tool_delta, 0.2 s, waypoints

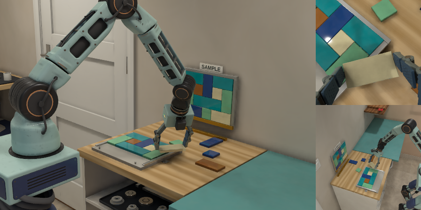R 59 576 1467, -12 88 45, 97 0 25, 98. Base. Camera 640, 0 28 96, 100 -2 0

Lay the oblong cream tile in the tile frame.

R503481501492499516490
